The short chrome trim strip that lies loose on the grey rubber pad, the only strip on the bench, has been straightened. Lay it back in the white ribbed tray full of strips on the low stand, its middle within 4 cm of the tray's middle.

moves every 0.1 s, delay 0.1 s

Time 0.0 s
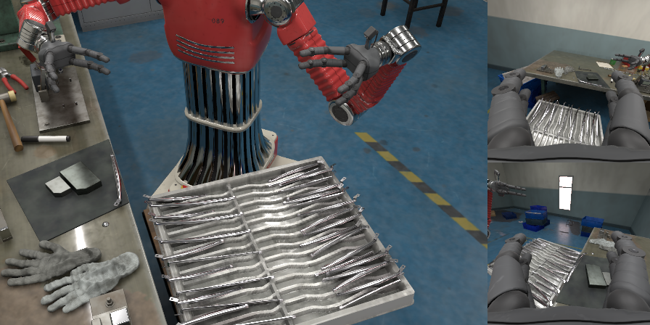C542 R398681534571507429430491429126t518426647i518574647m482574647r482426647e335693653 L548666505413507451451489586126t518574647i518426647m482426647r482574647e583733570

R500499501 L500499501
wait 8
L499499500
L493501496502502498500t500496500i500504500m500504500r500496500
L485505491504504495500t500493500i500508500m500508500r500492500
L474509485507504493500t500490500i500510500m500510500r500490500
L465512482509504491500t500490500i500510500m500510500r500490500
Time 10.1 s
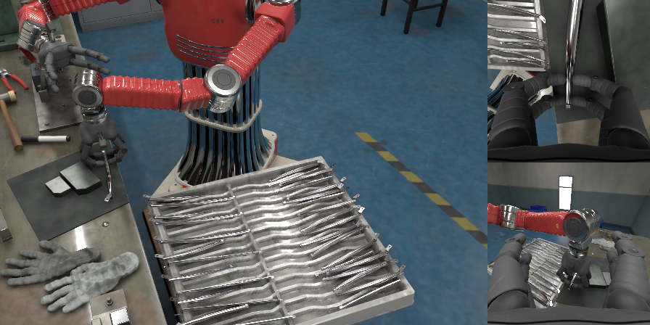C542 R398681534571507429430491429126t518426647i518574647m482574647r482426647e335693653 L408737512500600500406500466007t518512630i518488630m482489631r482511631e487691531

L500498501i500508496m500508495r500492495
L500495501t500495497i500509495m500509495r500491495
L500491501
L500486500r500490495
L500484500
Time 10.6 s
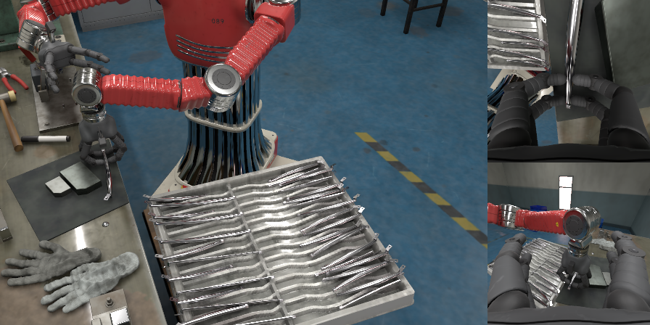C542 R398682534571507429430491429126t518426647i518574647m482574647r482426647e335693653 L408736512500600500406500466007t518512630i518489630m482489631r482511631e487691531

L500482500
L500483501
L500484501
L501488501
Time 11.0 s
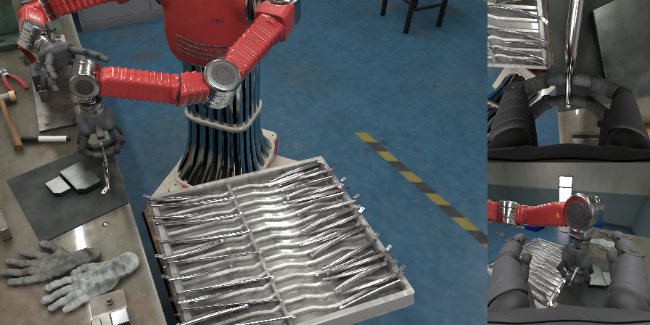C542 R398681534571507429430491429126t518426647i518574647m482574647r482426647e335693653 L408729512500600500406500466007t518512630i518489630m482489631r482511631e486687531

Le502494498
hold
hold
hold
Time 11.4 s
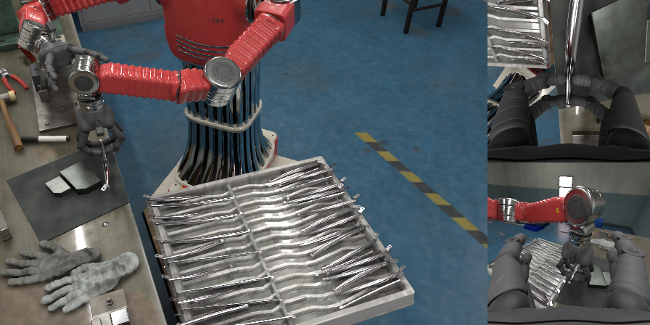C542 R398681534571507429430491429126t518426647i518574647m482574647r482426647e335693653 L408728512500600500406500466007t518512630i518489630m482489631r482511631e487685530

L506491499499500503500e513497492
L513484497497500506500e527495485
L521481495495500510500e541500481
L525484496494500513500e548508482
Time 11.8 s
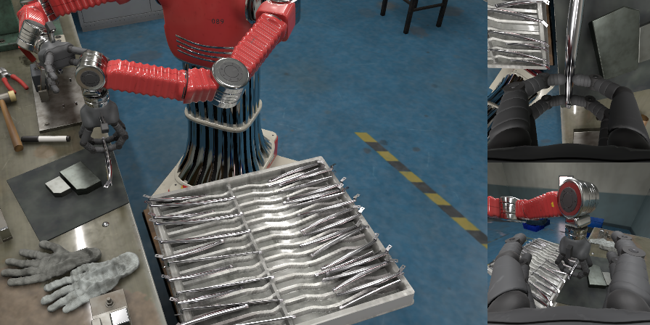C542 R398681534571507429430491429126t518426647i518574647m482574647r482426647e335693653 L411724511494600497406494466007t518512630i518489630m482489631r482511631e492684527

L528488496494500516500
L529492495493500517500
L530496496492500517500
L529499498491500516500
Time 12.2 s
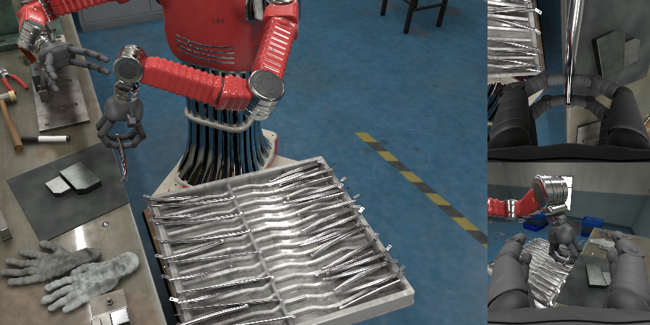C542 R398682534571507430430491429126t518426647i518574647m482574647r482426647e335693653 L422720509472595488410470468007t518512630i518489630m482489631r482511631e513689521

L530502498491500516500
L530505498490500516500e557528509
L532508498490499516500
L536512499490499515500
